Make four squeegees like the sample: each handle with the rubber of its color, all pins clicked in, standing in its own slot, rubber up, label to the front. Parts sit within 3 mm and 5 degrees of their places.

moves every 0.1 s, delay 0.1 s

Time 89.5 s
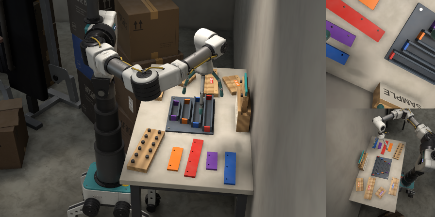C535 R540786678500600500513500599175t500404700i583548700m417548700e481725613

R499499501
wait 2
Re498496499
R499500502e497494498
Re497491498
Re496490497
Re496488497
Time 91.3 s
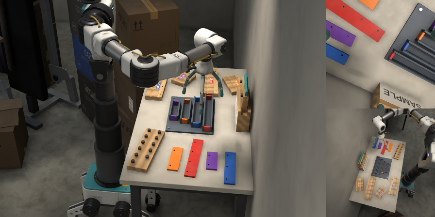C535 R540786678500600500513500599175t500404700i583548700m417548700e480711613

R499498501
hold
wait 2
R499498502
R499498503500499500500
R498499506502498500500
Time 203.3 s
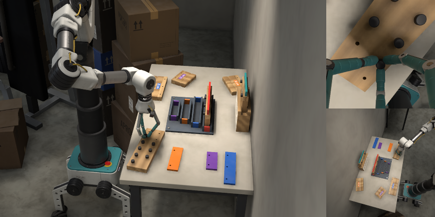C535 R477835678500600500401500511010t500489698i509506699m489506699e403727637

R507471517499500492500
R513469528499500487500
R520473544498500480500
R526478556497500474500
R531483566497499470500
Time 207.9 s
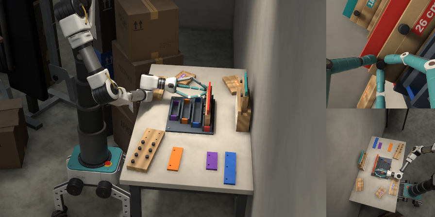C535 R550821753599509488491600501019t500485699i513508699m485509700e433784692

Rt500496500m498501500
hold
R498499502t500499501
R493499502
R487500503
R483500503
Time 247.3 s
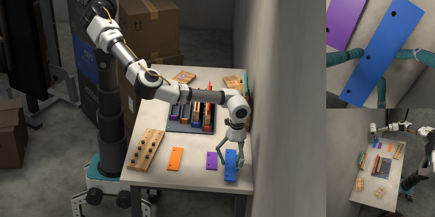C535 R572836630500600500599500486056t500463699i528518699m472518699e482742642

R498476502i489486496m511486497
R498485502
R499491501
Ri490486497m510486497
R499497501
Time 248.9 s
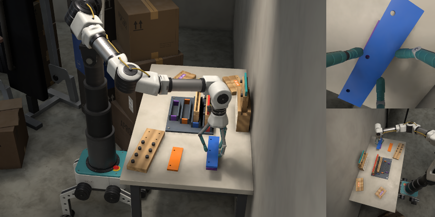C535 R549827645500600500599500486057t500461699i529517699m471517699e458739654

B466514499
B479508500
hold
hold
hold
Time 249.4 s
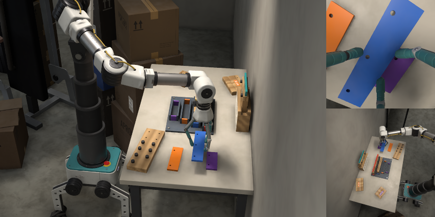C535 R539828650500600500599500486057t500461699i529517699m471517699e449739659

hold
hold
hold
hold
hold
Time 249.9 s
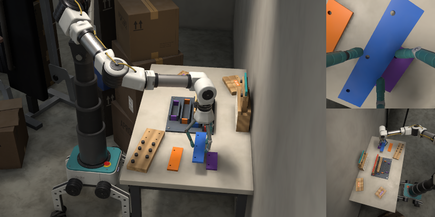C535 R540828649500600500599500486057t500461699i529517699m471517699e449739659

hold
hold
R498495505500496500500
R498490509500490500500
R497482518500480500500
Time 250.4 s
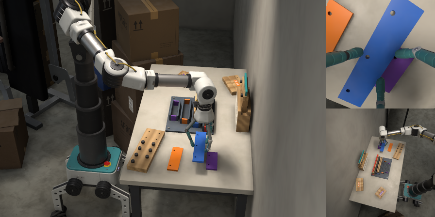C535 R540828650500600500599500488057t500461699i529517699m471517699e449739659

R497474525500471500500
R496468533500462500500
R496464537500455500500
R495463539500452500500
R496464541500450500500
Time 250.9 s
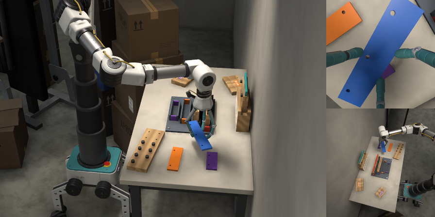C535 R539815662500600500591500541057t500461699i529517699m471516699e446735655

R496470542500450500500e504487498
R496477542500450500500
R496483541500450500500
R495488541500450501500
R495490541500449501500
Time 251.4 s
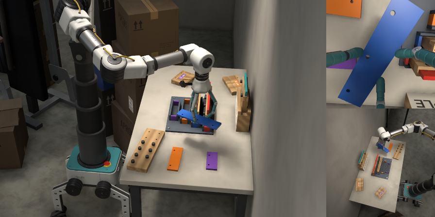C535 R538807677501600500548500588057t500461699i529517699m471516699e448731655

R495492542500449501500
R496493542500450500500
R496494541500450500500
R496496541500450500500e510496507
R496498541500450500500
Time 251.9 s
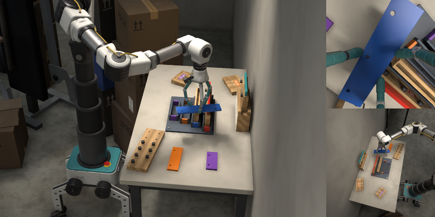C535 R537805694500600500479500598057t500461699i529517699m471516699e451731658

R496498543500450500500
R495498545500450500500
R495498550500449500500
R495499552500450500500
R495502553500453500500
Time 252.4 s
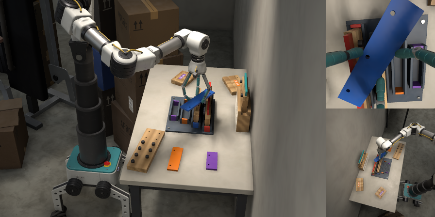C535 R535805714500600500416500554057t500461699i529517699m471516699e459730664

R495508550500459500500
R496515540500468499500
R496522529501478499500
R497525516501487499500
R498524508
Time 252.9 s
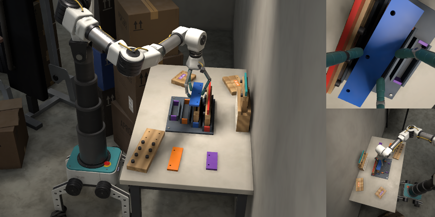C535 R534811729500600500401500514057t500461699i529517699m471516699e463734670

R499518503
R499511502
hold
hold
R499499501
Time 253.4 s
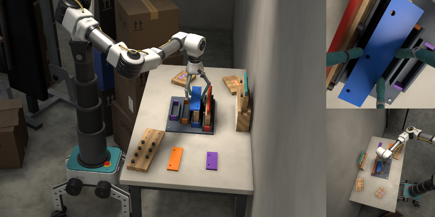C535 R534817729501600501401500512057t500461699i529517699m471516699e463736671

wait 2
R499498501499500500500t500509499i496493499m504493499
R499497501t500499500i500500501m500500501e502496500
Ri501500500m499500500
R499496501500500500500t500499500i501501500m499501500
R499495501t500499500i502501499m498501499
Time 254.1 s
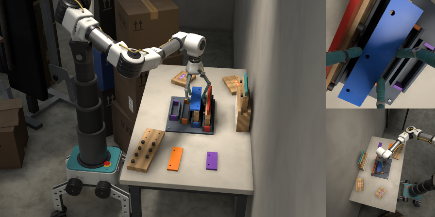C535 R534816729500600500401500512060t500459699i530518699m470517700e463736671

R499493501t500498500i503501500m497501500
R499488501t500494500i508504500m492504500
R499483501t500496500
R499479501t500499500
R499478501
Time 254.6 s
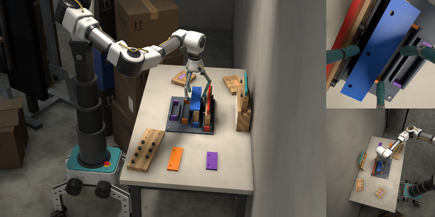C535 R534812729501600500401501512075t500454699i537522699m463522699e463734670

R499484502
hold
R499496501
hold
hold
R497499501499500496500t500503500i498499500m502499500
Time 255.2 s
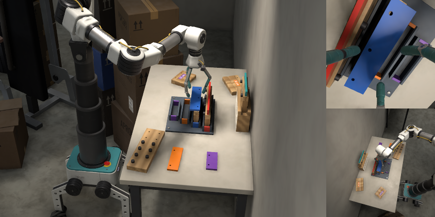C535 R534808729500600500401500512076t500455699i538522699m462522699e464732670

R494499501499500491500t500508500i493496500m507496500
R488501501498500481500t500512500i490494500m510494500
R483501502497500472500t500512500i490494500m510494500
R479503503496500465500t500512500i490494500m510494500
R477502504496500461500t500511500i490494500m510494500e453520470
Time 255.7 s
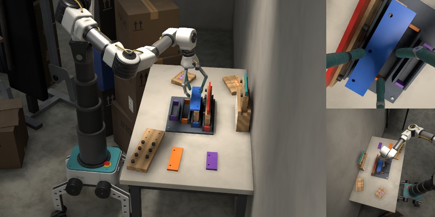C535 R533808729518598497402518511053t500467700i529517699m471517699e457734664

R477505505496500459500t500506498i492496498m508496498e452526476
R478508506496499458500t500501500i500500501m501500500e452532483
R479513506496499458500t500501500i499500500m501500500
R481518506496499458500t500514497i484491495m516491495
R483523505496499458500t500501500i499499500m500500501
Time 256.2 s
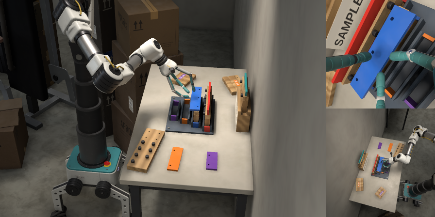C535 R528810729571570491431572508033t500477699i520512699m480512699e436749656

R489527504496499458500t500505499i493496499m506496499
R496530504495498459500t500493502i508505503m491504503e482541520
R504527503496498466500t500497501m496502501e494533523
R511520503497498474500
R514510502498499483500
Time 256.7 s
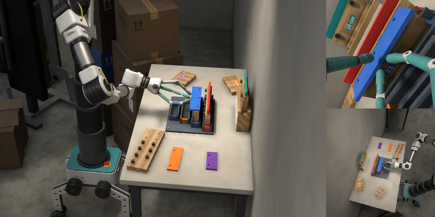C535 R528818729597523488477597503029t500479699i517511699m482510699e429765664

R512504501
R508501500
hold
hold
hold
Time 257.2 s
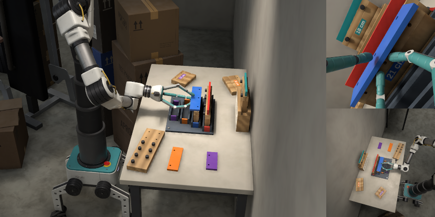C535 R532819729599512488488599501030t500478699i518511699m481511699e430767666

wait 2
Rt500501500i499499500m501499500
Rt500504500i497497500m504498500
hold
Rt500504500i497498500m504498500
Rt500504500i496498500m504498500
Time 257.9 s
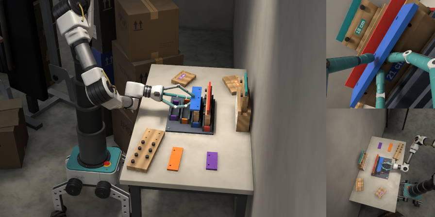C535 R532819729599512488488599501023t500482699i516509699m485509699e430767666

Rt500504500m504498500
Rt500504500i496498500m504498500
Rt500504500i496498500m504498500
Rt500499500m504498500
Ri496498500m504497500
